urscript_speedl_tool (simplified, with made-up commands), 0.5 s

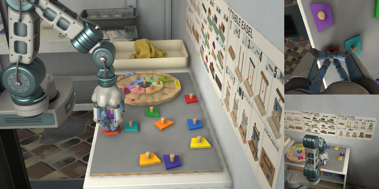R -129 618 970, 0 100 0, 60 0 -80, 8, tips 0 -13 157, 13 0 158, 0 14 157, -14 0 157. Base. Camera 655, -2 46 89, 100 3 0

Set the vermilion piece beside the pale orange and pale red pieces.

speedl(in_tool([0.036, -0.017, -0.090, -0.01, -0.01, -0.47]), a=5)
rq_move(255)
set_thumb([0.000, 0.003, 0.000])
set_index([-0.005, 0.000, -0.004])
set_middle([0.000, -0.003, -0.001])
set_ring([0.005, 0.000, -0.004])
set_base([0.000, 0.000, 0.000])
